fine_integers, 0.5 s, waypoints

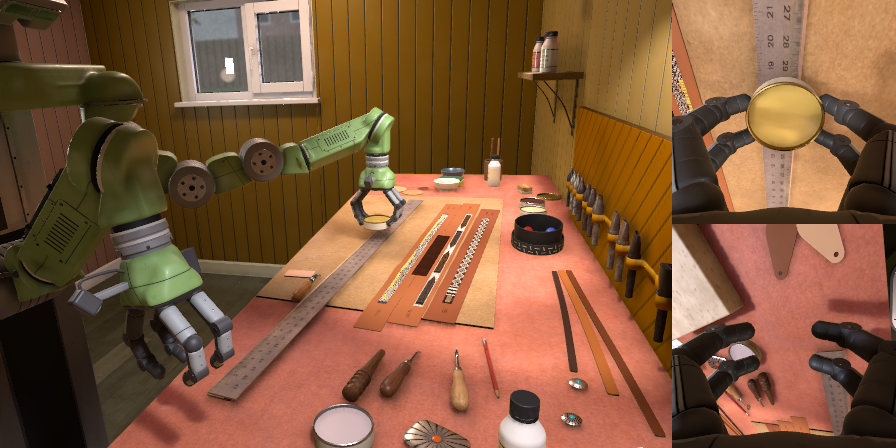R 561 -270 113, 25 -4 -97, -92 31 -26, 49, tips 18 -33 132, 18 32 132, -18 32 132, -18 -33 132. L 569 557 52, -1 -1 -100, -100 6 1, 60, tips 19 39 142, 18 -37 138, -18 -35 136, -18 38 138. Camera 892 -672 433, -32 90 -29, 94 33 -4
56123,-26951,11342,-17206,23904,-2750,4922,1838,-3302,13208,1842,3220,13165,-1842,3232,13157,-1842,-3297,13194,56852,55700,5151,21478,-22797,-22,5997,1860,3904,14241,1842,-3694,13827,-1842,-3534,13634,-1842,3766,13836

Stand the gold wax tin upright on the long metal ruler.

56068,-26939,11407,-17202,23899,-2750,4960,1838,-3308,13207,1842,3248,13173,-1842,3260,13164,-1842,-3281,13151,57464,55699,2574,21550,-22886,41,4506,1803,2602,13945,1842,-2006,13341,-1842,-1923,13238,-1842,1966,13336
